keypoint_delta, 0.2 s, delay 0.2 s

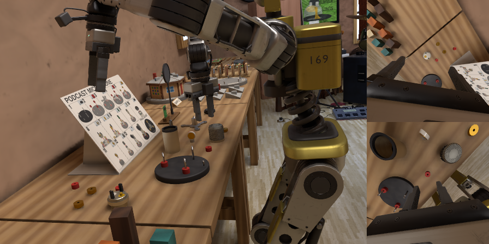R 32 307 1102, 0 100 0, 82 0 58, 42. L -220 108 783, -25 96 -11, -39 0 92, 110. Base. Camera 1256, -4 28 96, 99 13 0

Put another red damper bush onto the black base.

R500506500504501495496501505 L500500500 B500500500
